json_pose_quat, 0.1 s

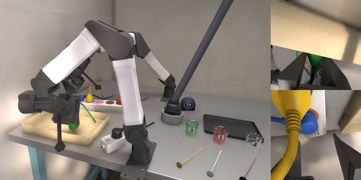R 492 52 71, 53 18 -83, -24 97 6, 75. L 351 249 39, 12 -82 -57, 98 19 -7, 34. Camera -68 803 424, 28 -90 -34, -95 -31 4
{"right": {"position": [0.492, 0.052, 0.071], "rotation": [0.287, -0.110, 0.950, 0.064], "gripper": 0.075}, "left": {"position": [0.351, 0.249, 0.039], "rotation": [0.338, 0.549, 0.694, -0.320], "gripper": 0.034}}

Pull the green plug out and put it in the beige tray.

{"right": {"position": [0.489, 0.039, 0.096], "rotation": [0.290, -0.102, 0.949, 0.074]}, "left": {"position": [0.352, 0.245, 0.038], "rotation": [0.347, 0.544, 0.691, -0.327], "gripper": 0.024}}
